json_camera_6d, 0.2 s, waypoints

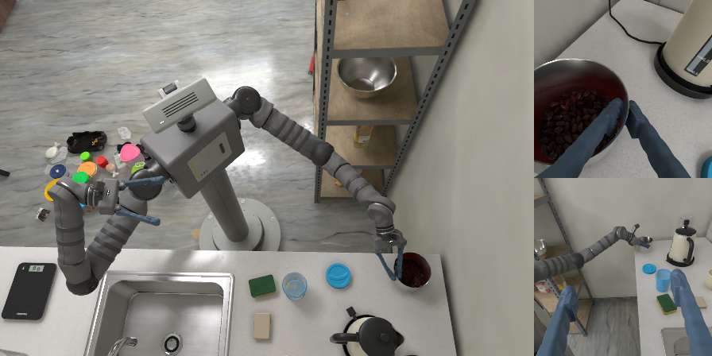R -325 67 1122, 96 9 25, 4 86 -50, 124. L 457 349 1336, 25 95 17, -97 26 -4, 2. Camera 2364, -9 -45 -89
{"right": {"position": [-0.325, 0.067, 1.122], "rotation": [0.261, -0.494, -0.829, 0.044, 0.864, -0.501], "gripper": 0.124}, "left": {"position": [0.457, 0.349, 1.336], "rotation": [0.084, 0.151, -0.985, -0.965, 0.257, -0.043], "gripper": 0.002}}

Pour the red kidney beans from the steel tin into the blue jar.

{"right": {"position": [-0.325, 0.067, 1.122], "rotation": [0.261, -0.494, -0.829, 0.044, 0.864, -0.501], "gripper": 0.124}, "left": {"position": [0.455, 0.337, 1.316], "rotation": [0.078, 0.151, -0.985, -0.965, 0.262, -0.036], "gripper": 0.001}}
